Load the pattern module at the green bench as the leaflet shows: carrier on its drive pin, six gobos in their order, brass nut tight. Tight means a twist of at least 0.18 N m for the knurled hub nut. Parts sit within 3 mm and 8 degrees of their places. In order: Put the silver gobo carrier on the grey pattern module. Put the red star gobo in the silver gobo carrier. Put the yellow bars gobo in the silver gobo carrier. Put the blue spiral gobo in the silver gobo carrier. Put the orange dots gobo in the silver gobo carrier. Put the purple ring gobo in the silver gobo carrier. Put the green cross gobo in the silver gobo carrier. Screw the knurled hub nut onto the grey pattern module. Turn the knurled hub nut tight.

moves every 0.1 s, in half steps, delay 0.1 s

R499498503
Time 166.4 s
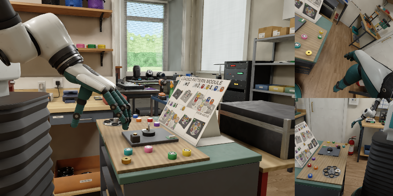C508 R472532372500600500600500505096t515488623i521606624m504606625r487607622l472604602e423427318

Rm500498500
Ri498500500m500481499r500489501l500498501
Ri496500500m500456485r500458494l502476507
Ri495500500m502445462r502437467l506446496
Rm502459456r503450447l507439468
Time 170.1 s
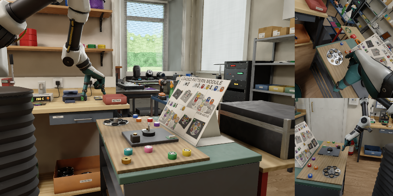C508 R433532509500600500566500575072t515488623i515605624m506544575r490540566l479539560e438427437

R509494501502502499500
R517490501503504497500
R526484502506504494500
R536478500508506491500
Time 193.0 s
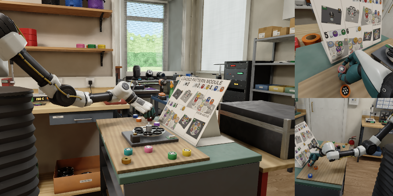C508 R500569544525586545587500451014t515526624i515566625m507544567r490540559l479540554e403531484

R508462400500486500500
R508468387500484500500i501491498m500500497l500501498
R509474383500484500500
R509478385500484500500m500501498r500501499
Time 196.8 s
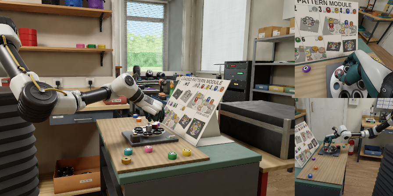C508 R508556479512586549597500475021t514522624i515570626m507545563r490543556l478541551e416525408

R549504403489528504500m499500506r500499507l500499503
R547508404487528505500t500499500m499500505r500499505l500500502
R548508405487528505500m500499504r500499505
R550508405487528506500m500500502r500500502l501500502
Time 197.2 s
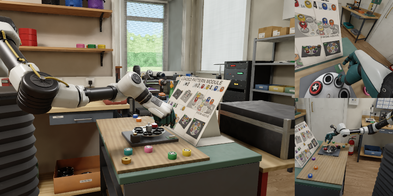C508 R518558460518590539590500457021t514522624i515573626m506544572r490541564l478540556e420517403

R550508405489528506500m500500502r500500501
R547508408489528506500m500500501l500500502
R542510414489526506500l500500502
R531510437493520504500
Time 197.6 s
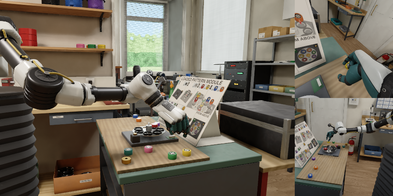C508 R528560440521594529581500441022t514521624i515573626m506543574r490540566l478540558e424515405

R520510459495512504500
R508506480496506501500
R500504494
hold
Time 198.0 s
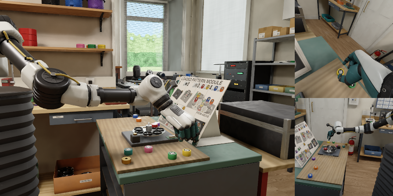C508 R533563430520595523574501433022t514521624i515573626m506543574r490540566l478540559e426516410

R498500501
R498498501
hold
hold
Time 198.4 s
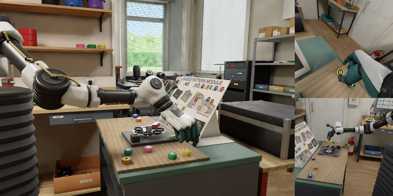C508 R533563430520595523574500433022t514521624i515573626m506543574r490540566l478540559e426516411

hold
R494506500500498500500
R492518501500494500500
R492530501
R496530501t500504501i500494500
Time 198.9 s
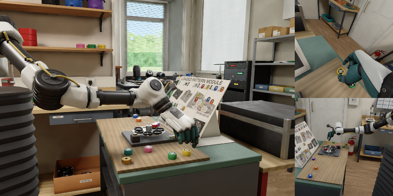C508 R533565430520595523575500434022t514521624i515573626m506543574r490540566l478540559e426517411

R497522503
R499510503t500505500i500494500
R498502501t500506500i500494500
Rt500503499i500497499
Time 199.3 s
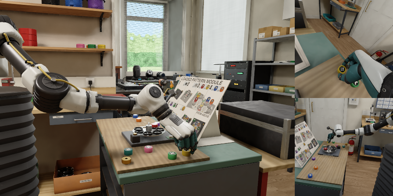C508 R533570430520595523576500435016t514524625i515568626m506543574r490540566l478540559e425519413

Rt501507498i501494498m500500499r500500499l501500499
Rt501510497i501491497m500500497r500500497l501500497
hold
Rm500500497r500500497
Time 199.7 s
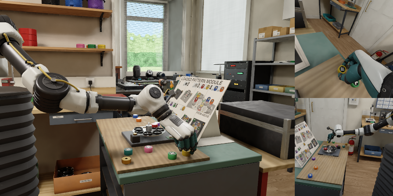C508 R533571430520595523576500435014t515526624i515566625m506544573r490540565l479540558e425519413

Rm500500497r500500497l501500498
R495488504500502500500m500500497l501501498
R491476511500506500500m500500497r500500497l500501498
R484464527500514500500
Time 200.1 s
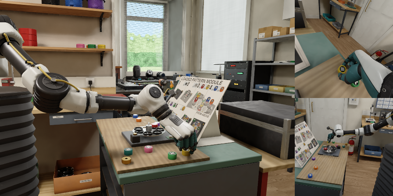C508 R533570431520595523575500434014t515526624i515566625m507544569r490540561l479540555e425519413

R476462546500526500500m500500497r500501497l500500498
R467464564500534500500
R463470572500538500500m500500497r500501498l500501498
R464476574500540500500
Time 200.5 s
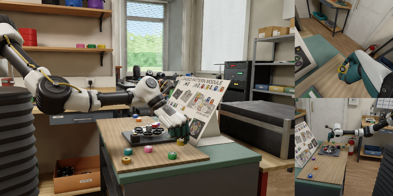C508 R528564440524595519562500422014t515526624i515566625m507544565r490541558l479540553e425522417

R464480574500540500500m500501498r500501498l500501499
R463482572500540500500
R463482572500540500500
R463482572498542501500i502491498r499502499
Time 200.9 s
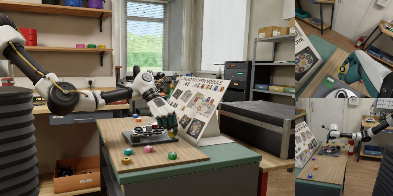C508 R521560454529595512538500408014t515526624i515566625m507545563r490542556l478542551e424527435

R464480574498542501500
R463480572500540500500
R464482569500538500500
R469488559500532500500
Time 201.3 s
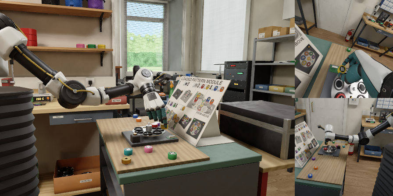C508 R514557468531595503511500401014t515526624i516566625m507545563r490543556l478542551e424527456

R478492541500524500500
R486498522500514500500
R492502509
R496504501
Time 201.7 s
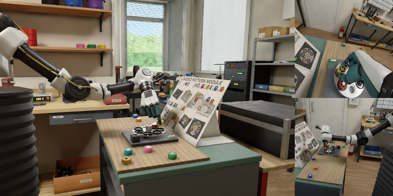C508 R511556475531595499496500400014t515526624i516566625m507545563r490543556l478542551e425522467

hold
hold
hold
R498506501
R498516501
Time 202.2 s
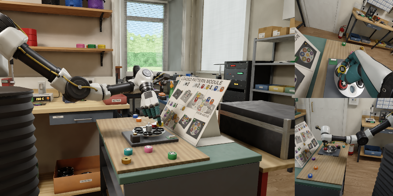C508 R511557475531595499496500400014t515526624i516566625m507545563r490543556l478542551e425522468

R498520501
R497516499
R497510499
R496506499
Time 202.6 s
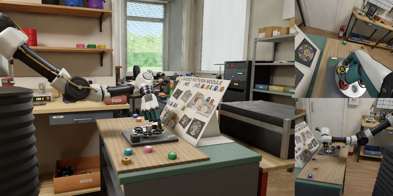C508 R511561475531595499496500400014t515526624i516566625m507545563r490543556l478542551e424523468

hold
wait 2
Rt500504499i500495499
R498498501t499500500i500499500
Rt500498500i500502500
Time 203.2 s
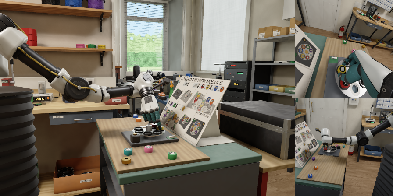C508 R511562475531595499496500400014t515526624i516566625m507545563r490543556l478542551e424523468

Rt500498500i500503500
R496496501
Rt500499500
R497490499
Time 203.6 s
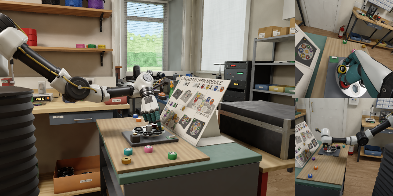C508 R511563476531595499496500400018t515524624i516569625m507545563r490543556l478542551e424523468

R497482499
R496470501i500501500m500500501r500499501l500500501
R496458506m500499505r500498504l501498503
R486460528499490498500t500498500i500502500m500500506r500499503l500499503
